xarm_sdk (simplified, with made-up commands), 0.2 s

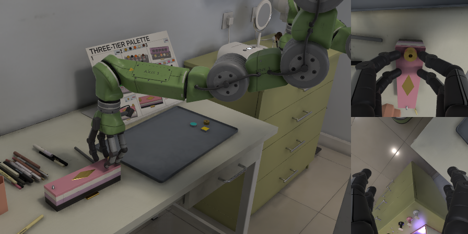R 436 -259 203, 0 0 -100, 60 80 0, 126, tips 18 -74 147, 18 74 147, -18 74 147, -18 -74 147. L 451 486 73, -1 6 -100, -98 -19 0, 29, tips 18 22 147, 18 -23 147, -18 -22 147, -18 22 146. Base. Camera -418 964 695, 69 -57 -44, -61 -79 6
right.set_servo_cartesian([436.1, -259.0, 203.3, 179.9, -0.1, 143.0])
right.set_gripper_position(850)
right.move_thumb(18.4, -73.8, 146.7)
right.move_index(18.4, 73.7, 146.7)
right.move_middle(-18.4, 73.7, 146.7)
right.move_ring(-18.4, -73.7, 146.7)
left.set_servo_cartesian([450.7, 485.6, 73.2, -179.8, 3.7, -79.3])
left.set_gripper_position(194)
left.move_thumb(18.2, 22.1, 146.9)
left.move_index(18.4, -22.7, 146.7)
left.move_middle(-18.4, -22.3, 146.6)
left.move_ring(-18.4, 22.2, 146.4)
base.move(0.0, 0.0, 0.0)

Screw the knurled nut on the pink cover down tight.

right.set_servo_cartesian([436.0, -259.1, 203.3, 179.8, -0.1, 143.0])
left.set_servo_cartesian([443.1, 481.6, 73.3, -179.9, 3.7, -50.3])
left.move_index(18.4, -22.1, 147.0)
left.move_middle(-18.4, -22.7, 146.9)
left.move_ring(-18.4, 22.5, 146.5)
base.move(-0.1, 0.0, 0.0)
